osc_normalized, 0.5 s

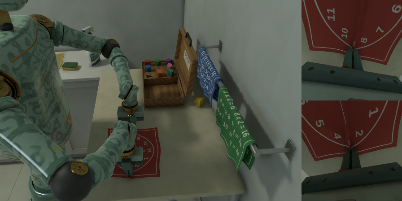R 375 -184 14, 0 0 -100, 100 -7 0, 3. L 393 50 14, 0 0 -100, -100 8 0, 3. Base. Camera 437 -788 805, 4 80 -60, 100 -8 -4

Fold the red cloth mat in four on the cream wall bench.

[0.013, -0.004, 0.145, 0.000, 0.000, 0.000, 0.91, 0.011, 0.004, 0.141, 0.000, 0.000, 0.000, 0.92, 0.000, 0.000, 0.000]
